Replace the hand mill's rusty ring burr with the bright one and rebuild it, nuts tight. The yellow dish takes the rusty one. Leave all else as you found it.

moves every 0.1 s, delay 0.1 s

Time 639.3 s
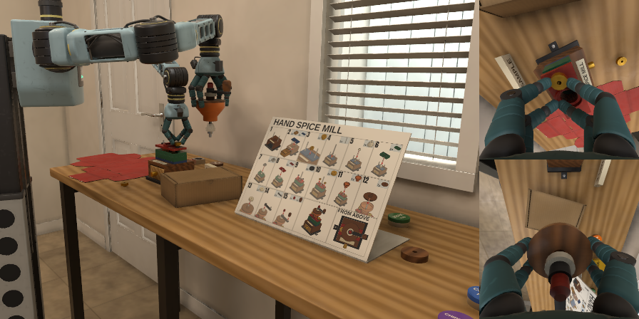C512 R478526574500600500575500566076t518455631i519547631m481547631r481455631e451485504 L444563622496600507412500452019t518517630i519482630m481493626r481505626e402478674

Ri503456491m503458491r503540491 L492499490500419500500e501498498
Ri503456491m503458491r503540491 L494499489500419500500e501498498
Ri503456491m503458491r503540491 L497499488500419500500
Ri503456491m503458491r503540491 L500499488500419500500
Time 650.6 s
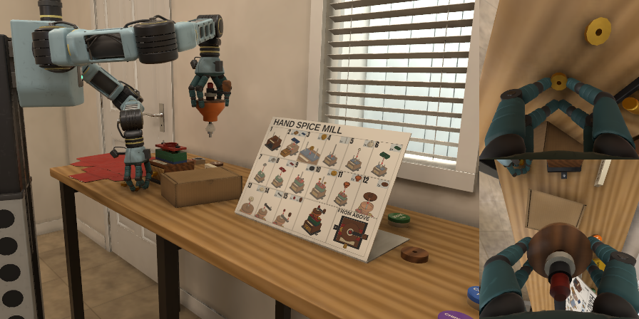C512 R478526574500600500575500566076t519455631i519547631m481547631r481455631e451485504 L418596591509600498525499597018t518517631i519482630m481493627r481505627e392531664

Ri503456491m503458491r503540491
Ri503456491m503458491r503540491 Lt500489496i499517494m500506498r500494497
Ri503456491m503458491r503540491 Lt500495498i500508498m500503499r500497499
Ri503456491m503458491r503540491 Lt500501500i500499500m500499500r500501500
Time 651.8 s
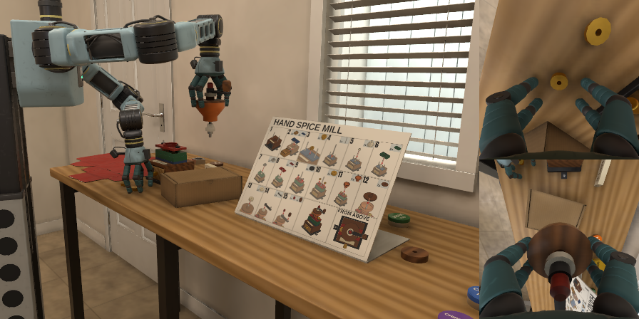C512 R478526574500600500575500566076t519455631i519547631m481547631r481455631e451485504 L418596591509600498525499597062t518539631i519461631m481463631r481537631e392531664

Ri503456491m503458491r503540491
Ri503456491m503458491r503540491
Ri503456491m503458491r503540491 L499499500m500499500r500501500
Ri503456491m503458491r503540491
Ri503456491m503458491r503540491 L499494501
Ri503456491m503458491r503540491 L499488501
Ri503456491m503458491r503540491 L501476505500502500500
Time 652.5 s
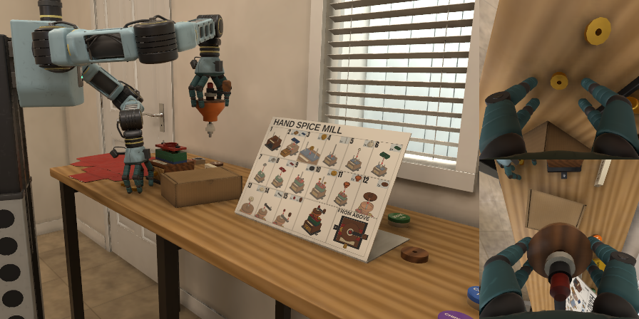C512 R478526574500600500575500566076t519455631i519547631m481547631r481455631e451485504 L418596591509600498525499597063t518540631i519460631m481460631r481540631e392531665

Ri503456491m503458491r503540491 L504464510501505501500
Ri503456491m503458491r503540491 L509450518501511502500
Ri503456491m503458491r503540491 L514440527502517503500
Ri503456491m503458491r503540491 L518434533502521503500
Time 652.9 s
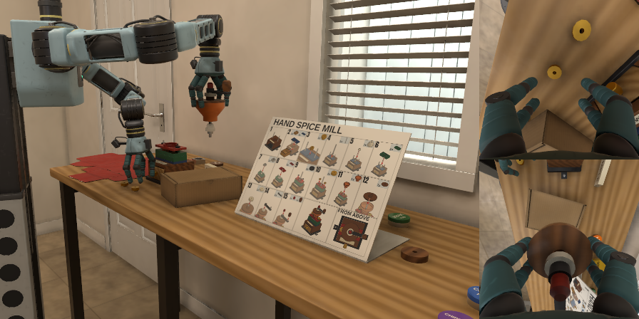C512 R478526574500600500575500566076t519455631i519547631m481547631r481455631e451485504 L420584594508600498532499595063t518540631i519460631m481460631r481540631e394525669

Ri503456491m503458491r503540491 L520431538502523503500
Ri503456491m503458491r503540491 L522437544502524504500
Ri503456491m503458491r503540491 L526446550502525504500
Ri503456491m503458491r503540491 L529462555502524504500
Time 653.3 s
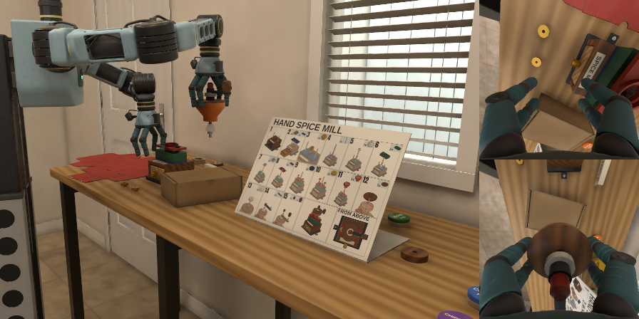C512 R478526574500600500575500566076t519455631i519547631m481547631r481455631e451485504 L427563606504600499554499584063t518540631i519460631m481460631r481540631e394513678

Ri503456491m503458491r503540491 L530478558502522503500
Ri503456491m503458491r503540491 L525493549501517502500
Ri503456491m503458491r503540491 L517503535501512501500
Ri503456491m503458491r503540491 L509506519501507501500
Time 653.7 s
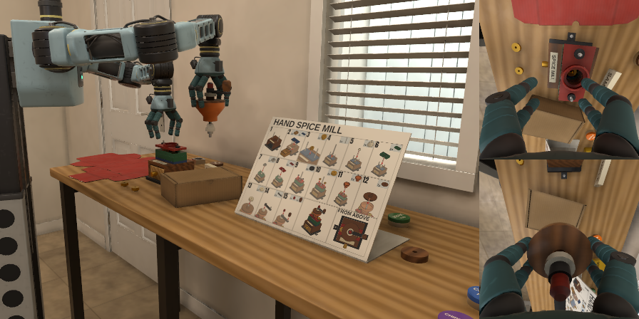C512 R478526574500600500575500566076t519455631i519547631m481547631r481455631e451485504 L437557623501600499572500569063t518540631i519460631m481460631r481540631e390507685

Ri503456491m503458491r503540491 L503505509
Ri503456491m503458491r503540491
Ri503456491m503458491r503540491
Ri503456491m503458491r503540491
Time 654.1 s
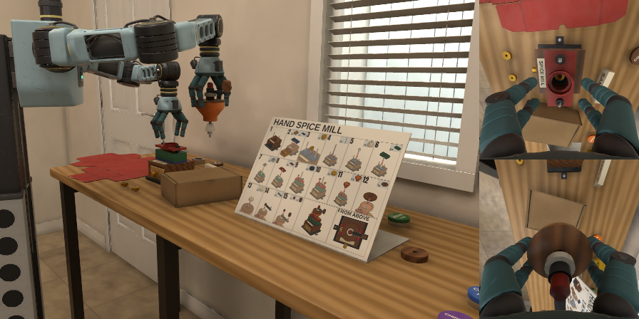C512 R478526574500600500575500566076t519455631i519547631m481547631r481455631e451485504 L438558626500600500575500566063t518540631i519460631m481460631r481540631e389507685

Ri503456491m503458491r503540491
Ri503456491m503458491r503540491 L499501500
Ri503456491m503458491r503540491 L499506500
Ri503456491m503458491r503540491 L499512500
Ri503456491m503458491r503540491 L499520500
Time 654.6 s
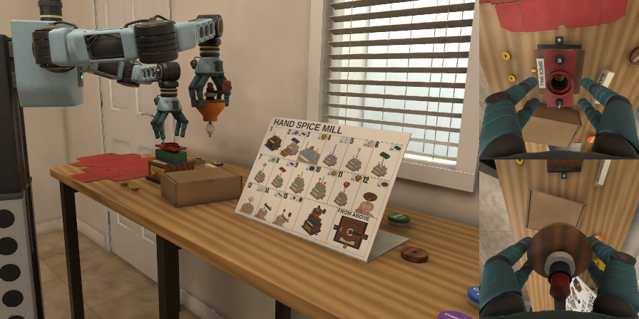C512 R478526574500600500575500566076t519455631i519547631m481547631r481455631e451485504 L439559626500600500575500566063t518540631i519460631m481460631r481540631e389508685

Ri503456491m503458491r503540491 L499524500
Ri503456491m503458491r503540491 L498523501
Ri503456491m503458491r503540491 L498518501
Ri503456491m503458491r503540491 L498511501
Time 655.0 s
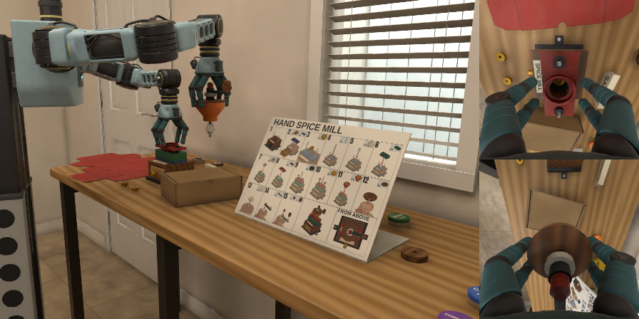C512 R478526574500600500575500566076t519455631i519547631m481547631r481455631e451485504 L439566626499600500575500566063t518540631i519460631m481460631r481540631e389511684

Ri503456491m503458491r503540491 L499505500
Ri503456491m503458491r503540491
Ri503456491m503458491r503540491
Ri503456491m503458491r503540491
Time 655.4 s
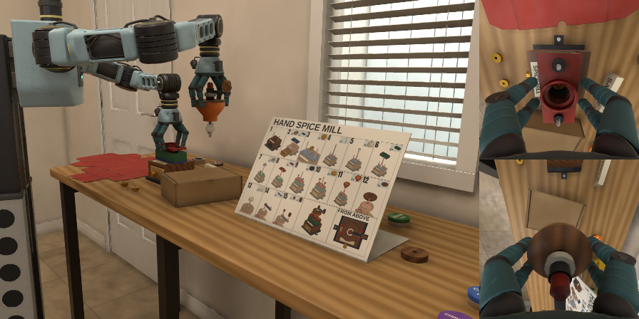C512 R478526574500600500575500566076t519455631i519547631m481547631r481455631e451485504 L439568627500600500575500566063t518540631i519460631m481460631r481540631e388511684

Ri503456491m503458491r503540491 Lt500497500i500502500m500503500r500498500
Ri503456491m503458491r504540491 Lt500495500i500505500m500505500r500495500
Ri504456491m504458491r504540491 Lm500505500
Ri504456491m504458491r504540491 Lt500495500i500505500m500505500r500495500
Ri504456491m504458491r504540491 Lt500495500i500505500m500505500r500495500
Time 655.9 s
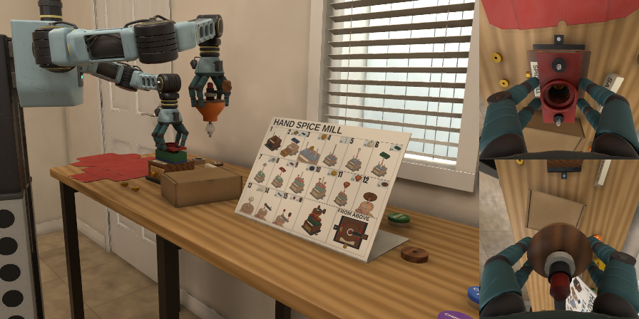C512 R478526574500600500575500566076t519455631i519547631m481547631r481455631e451485504 L439568627500600500575500566053t518534631i519465631m481465631r481535631e388511684

Ri504456491m504458491r504540491 Li500506500m500506500r500494500
Ri504456491m504458491r504540491 Lt500491499i500515498m500515498r500485498
Ri504456491m504458491r504540491 Lt500485497i500524495m500524495r500477495
Ri504456491m504458491r504540491 Li500524494m500524494r500476494
Ri504456491m504458491r504540491 L498496500
Ri504456491m504458491r504540491 L498491500
Ri504456491m504458491r504540491 L498484500
Ri504456491m504458491r504540491 L499479500
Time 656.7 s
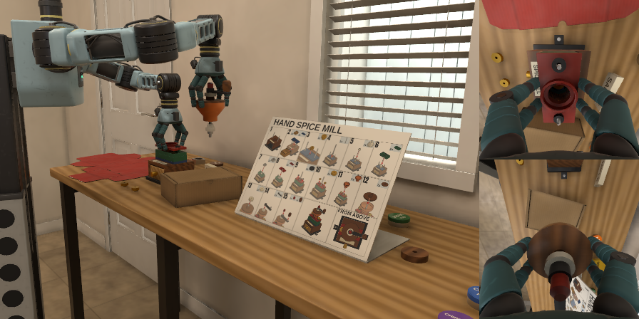C512 R478526574500600500575500566076t519455631i519547631m481547631r481455631e451485504 L439567627500600500575500566050t518533631i519467631m481467631r481533631e388510685

Ri504456491m504458491r504540491 L497476498
Ri504456491m504458491r504540491 L494473496
Ri504456491m504458491r504540491 L483476486
Ri504456491m504458491r504540491 L471481474
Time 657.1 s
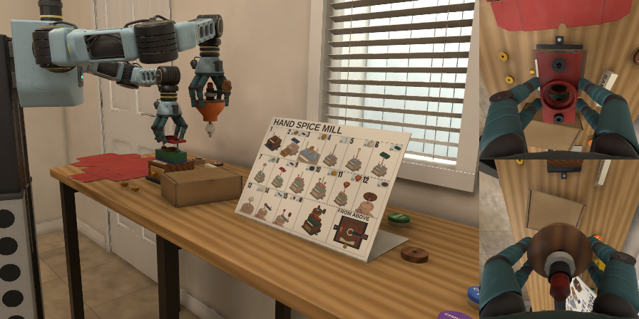C512 R478526574500600500575500566076t519455631i519547631m481547631r481455631e451485504 L438560626500600500575500566050t518533631i519467631m481467631r481533631e389508685

Ri504456491m504458491r504540491 L460492463e507501494
Ri504456491m504458491r504540491 L453503457
Ri504456491m504458491r504540491 L453519458
Ri504456491m504458491r504540491 L457534462
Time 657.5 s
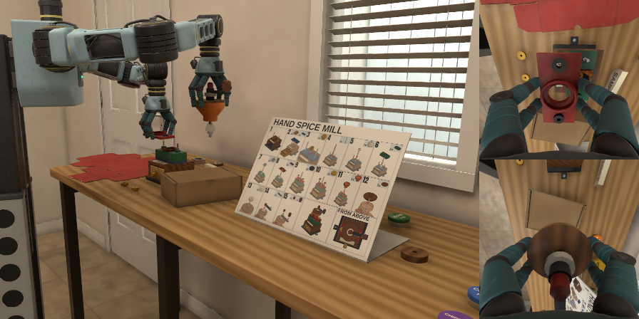C512 R478526574500600500575500566076t519455631i519547631m481547631r481455631e451485504 L426558615500600501575499566050t518533631i519467631m481467631r481533631e392509682

Ri504456491m504458491r504540491 L464548468499501500500
Ri504456491m504458491r504540491 L469556473
Ri504456491m504458491r504540491 L472560476
Ri504456491m504458491r504540491 L474561479
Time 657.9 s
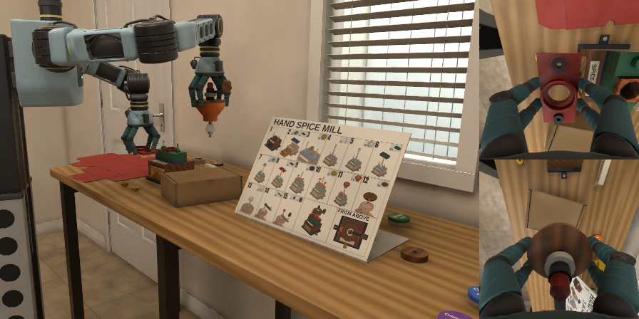C512 R478526574500600500575500566076t519455631i519547631m481547631r481455631e451485504 L415573605500600500575500566050t518533631i519467631m481467631r481533631e391519677

Ri504456491m504458491r504540491 L478556482
Ri504456491m504458491r504540491 L483547487
Ri504456491m504458491r504540491 L490535492
Ri504456491m504458491r504540491 L495524496
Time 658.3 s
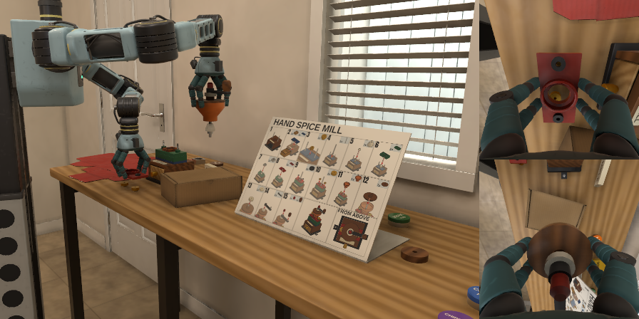C512 R478526574500600500575500566076t519455631i519547631m481547631r481455631e451485504 L408590599500600500575500566050t518533631i519467631m481467631r481533631e389527672

Ri504456491m504458491r504540491 L497514499
Ri504456491m504458491r504540491
Ri504456491m504458491r504540491
Ri504456491m504458491r504540491
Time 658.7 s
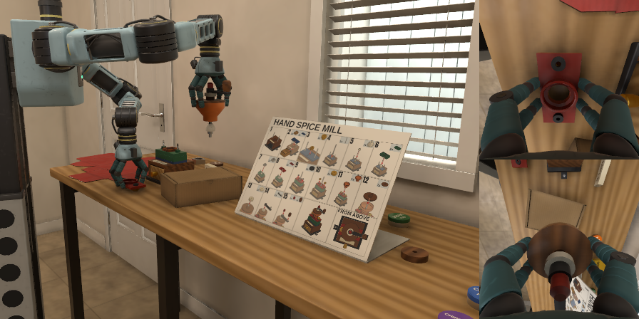C512 R478526574500600500575500566076t519455631i519547631m481547631r481455631e451485504 L408595599500600500576500566050t518533631i519467631m481467631r481533631e389528672

Ri504456491m504458491r504540491
Ri504456491m504458491r504540491
Ri504456491m504458491r504540491
Ri504456491m504458491r504540491
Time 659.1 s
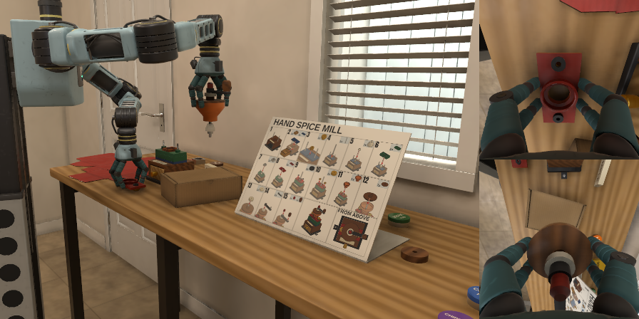C512 R478526574500600500575500566076t519455631i519547631m481547631r481455631e451485504 L408595599500600500576500566050t518533631i519467631m481467631r481533631e389528672

Ri504456491m504458491r504540491
Ri504456491m504458491r504540491 L499500500
Ri504456491m504458491r504540491
Ri504456491m504458491r504540491
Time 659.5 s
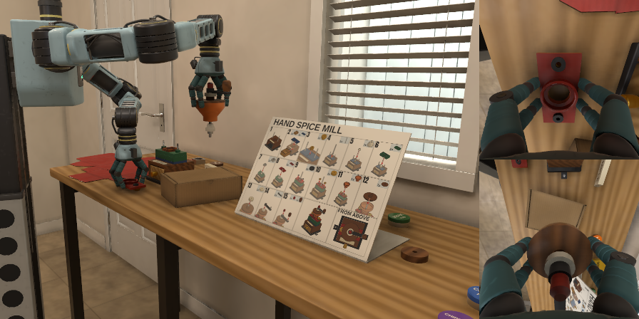C512 R478526574500600500575500566076t519455631i519547631m481547631r481455631e451485504 L408595599500600500576500566050t518533631i519467631m481467631r481533631e389528672

Ri504456491m504458491r504540491
Ri504456491m504458491r504540491
Ri504456491m504458491r504540491
Ri504456491m504458491r504540491
Ri504456491m504458491r504540491
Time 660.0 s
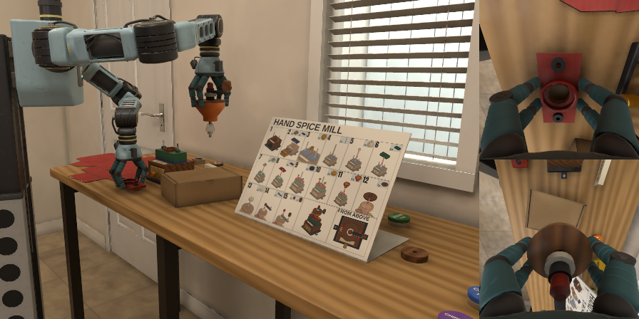C512 R478526574500600500575500566076t519455631i519547631m481547631r481455631e451485504 L408595599500600500576500566050t518533631i519467631m481467631r481533631e389528672

Ri504456491m504458491r504540491
Ri504456491m504458491r504540491
Ri504456491m504458491r504540491
Ri504456491m504458491r504540491
Ri504456491m504458491r504540491
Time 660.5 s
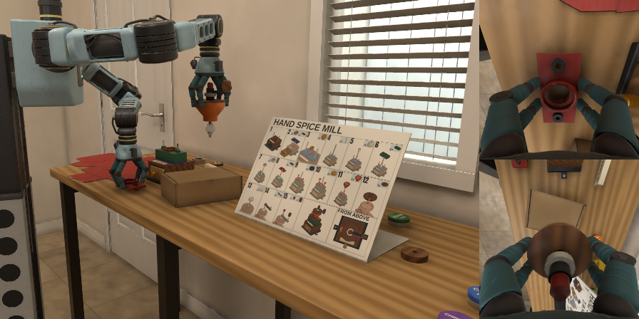C512 R478526574500600500575500566076t519455631i519547631m481547631r481455631e451485504 L408595599500600500576500566050t518533631i519467631m481467631r481533631e389528672

Ri504456491m504458491r504540491 Lt500491498i500514497m500514497r500486497
Ri504456491m504458491r504540491 Lt500499500i500502500m500502500r500498500
Ri504456491m504458491r504540491 Lt500502500i500498500m500498500r500502500
Ri504456491m504458491r504540491 Lt500504500i500496500m500496500r500504500
Ri504456491m504458491r504540491 Lt500505500i500496500m500496500r500505500
Ri504456491m504458491r504540491
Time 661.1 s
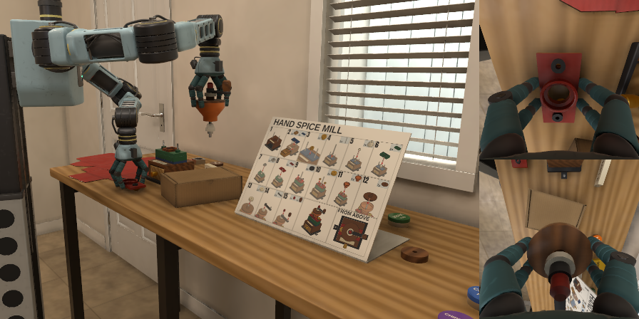C512 R478526574500600500575500566076t519455631i519547631m481547631r481455631e451485504 L408595599500600500576500566056t518536631i519464631m481464631r481536631e389528672

Ri504456491m504458491r504540491 Lt500502500
Ri504456491m504458491r504540491 Lr500501500
Ri504456491m504458491r504540491
Ri504456491m504458491r504540491
Ri504456491m504458491r504540491 L499497500
Ri504456491m504458491r504540491 L499491500
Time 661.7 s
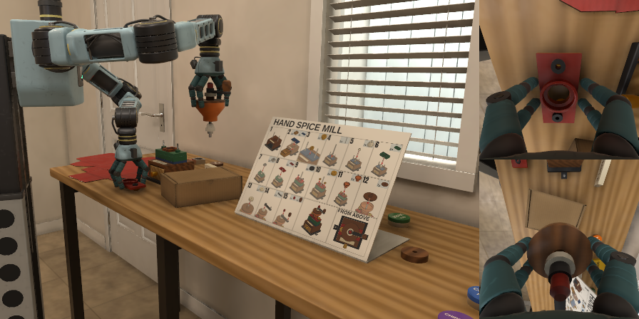C512 R478526574500600500575500566076t519455631i519547631m481547631r481455631e451485504 L408595599500600500576500566061t518539631i519461631m481462631r481539631e389528672

Ri504456491m504458491r504540491 L501481502
Ri504456491m504458491r504540491 L505468506e507484508
Ri504456491m504458491r504540491 L512455512
Ri504456491m504458491r504540491 L520444520
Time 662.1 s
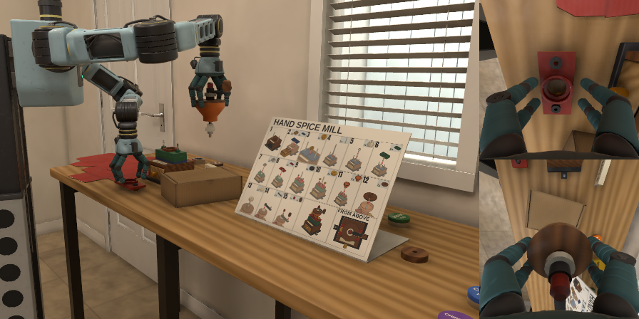C512 R478526574500600500575500566076t519455631i519547631m481547631r481455631e451485504 L409587600500600500576500566061t518539631i519461631m481462631r481539631e390524674

Ri504456491m504458491r504540491 L527437526
Ri504456491m504458491r504540491 L531433530
Ri504456491m504458491r504540491 L535435534
Ri504456491m504458491r504540491 L541444540
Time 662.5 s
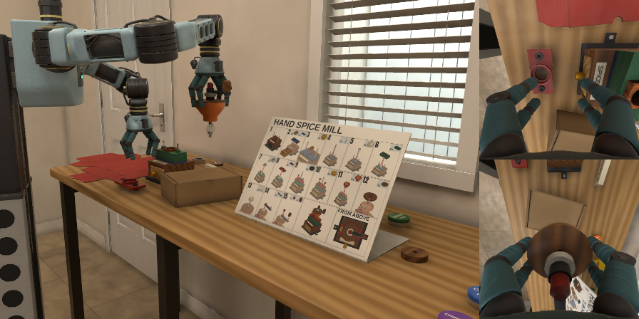C512 R478526574500600500575500566076t519455631i519547631m481547631r481455631e451485504 L419567609500600500576500566061t518539631i519461631m481462631r481539631e391514680

Ri504456491m504458491r504540491 L546459544
Ri504456491m504458491r504540491 L549478545500499500500
Ri504456491m504458491r504540491 L543496541
Ri504456491m504458491r504540491 L530509529
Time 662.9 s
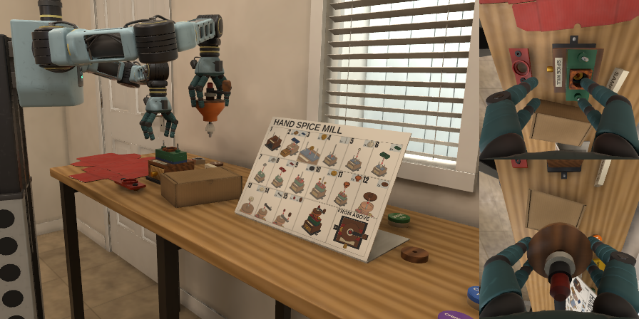C512 R478526574500600500575500566076t519455631i519547631m481547631r481455631e451485504 L434557622500600499575501566061t518539631i519461631m481462631r481539631e390507685

Ri504456491m504458491r504540491 L516514516
Ri504456491m504458491r504540491
Ri504456491m504458491r504540491
Ri504456491m504458491r504540491
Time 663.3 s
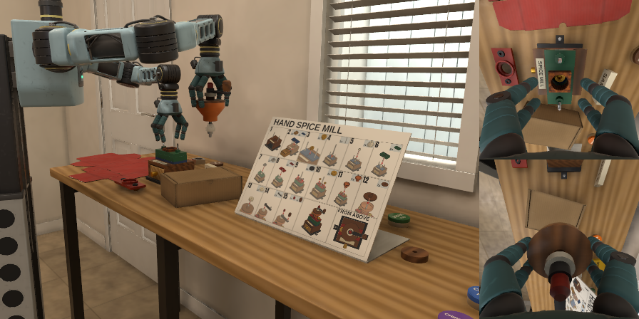C512 R478526574500600500575500566076t519455631i519547631m481547631r481455631e451485504 L439561626500600499575500566061t518539631i519461631m481462631r481539631e389508685

Ri504456491m504458491r504540491
Ri504456491m504458491r504540491
Ri504456491m504458491r504540491 L499500500t500496500i500503500m500503500r500497500
Ri504456491m504458491r504540491 L498504501i500505500m500505500r500495500
Ri504456491m504458491r504540491 L498508501t500498500i500502500m500502500r500498500
Ri504456491m504458491r504540491 L498515501t500495500i500507499m500508499r500492499
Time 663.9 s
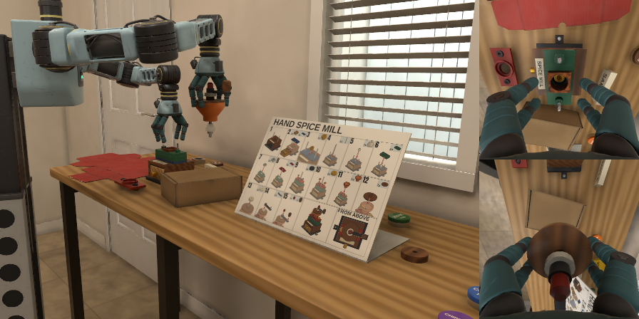C512 R478526574500600500575500566076t519455631i519547631m481547631r481455631e451485504 L439562626500600500575500566055t518536631i519464631m481464631r481536631e389508685

Ri504456491m504458491r504540491 L498520501t501500500i500501500m500501500r500499500
Ri504456491m504458491r504540491 L498521501
Ri504456491m504458491r504540491 L498518500t500502500i500498500
Ri504456491m504458491r504540491 L499512500m500498500
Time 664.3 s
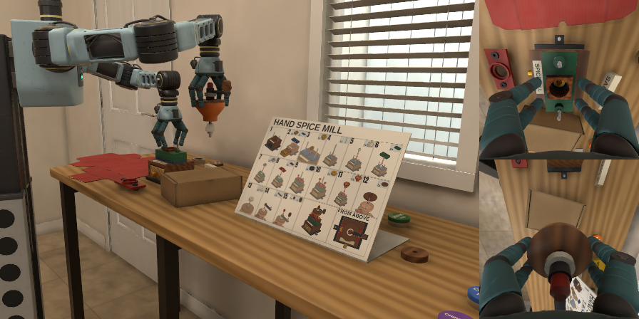C512 R478526574500600500575500566076t519455631i519547631m481547631r481455631e451485504 L438568627500600500575500566052t519535631i519466631m481467631r481534631e388511685

Ri504456491m504458491r504540491
Ri504456491m504458491r504540491
Ri504456491m504458491r504540491
Ri504456491m504458491r504540491
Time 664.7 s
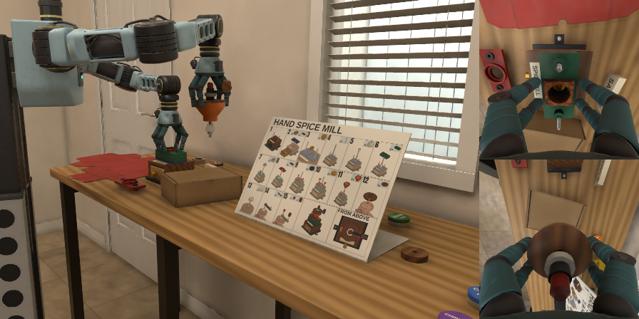C512 R478526574500600500575500566076t519455631i519547631m481547631r481455631e451485504 L439570626500600500575500566054t518535631i519465631m481465631r481534631e388511684

Ri504456491m504458491r504540491
Ri504456491m504458491r504540491 Lt500495500i500505500m500505500r500495500
Ri504456491m504458491r504540491
Ri504456491m504458491r504540491 Lt500495500i500505500m500505500r500495500
Ri504456491m504458491r504540491 Lt500495500i500505500m500505500r500495500
Ri504456491m504458491r504540491 Lt500495500i500505500m500505500r500495500
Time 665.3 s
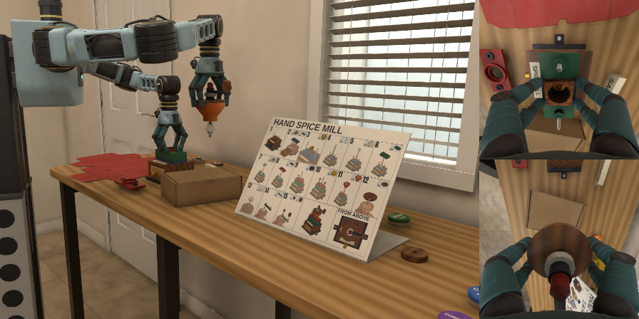C512 R478526574500600500575500566076t519455631i519547631m481547631r481455631e451485504 L439570626500600500575500566044t518530631i519469631m481470631r481530631e388511684

Ri504457491m504458491r504540491 Lt500498500i500502500m500502500r500499500
Ri504457491m504458491r504540491 Lt500495499i500509498m500509498r500490498
Ri504456491m504458491r504540491 Lt500488497i500519495m500519495r500480495
Ri504456491m504458491r505540491 Lt500483495i500527491m500527491r500472491
Ri505456491m505458491r505540491
Ri505456491m505458491r505540491 L498498500r500474491
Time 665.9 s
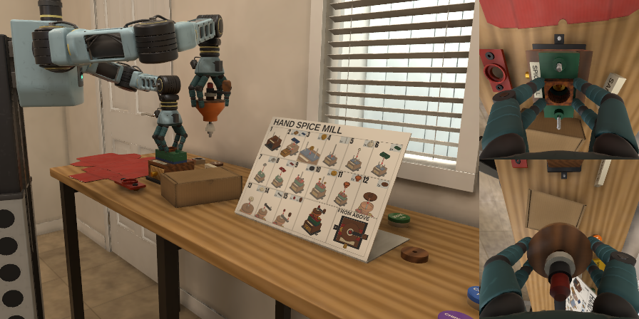C512 R478526574500600500575500566076t519455631i519547631m481547631r481455631e451485504 L439570626500600500575500566038t518527630i519472631m481473631r481527631e388511684

Ri505456491m505458491r505540491 L498492500
Ri505456491m505458491r505540491 L499483500
Ri505456491m505458491r505540491 L499471500
Ri505456491m505458491r505540491 L499459504501499500500
